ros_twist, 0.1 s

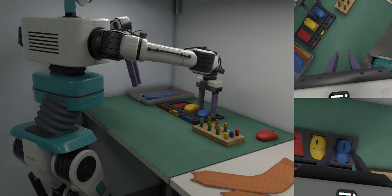R 522 -407 24, 1 1 -100, -42 -91 -1, 72. L 286 -164 177, 8 -25 -97, -94 -34 1, 39. Base. Camera -759 -920 474, 80 53 -27, 56 -83 2

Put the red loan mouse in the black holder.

right_twist: {linear: {x: 0.000, y: 0.000, z: 0.040}, angular: {x: 0.00, y: 0.00, z: 0.00}}
right_gripper: {position: 0.072}
left_twist: {linear: {x: 0.000, y: 0.000, z: 0.000}, angular: {x: 0.00, y: 0.00, z: 0.00}}
left_gripper: {position: 0.039}
cmd_vel: {linear: {x: 0.000, y: 0.000}, angular: {z: 0.00}}
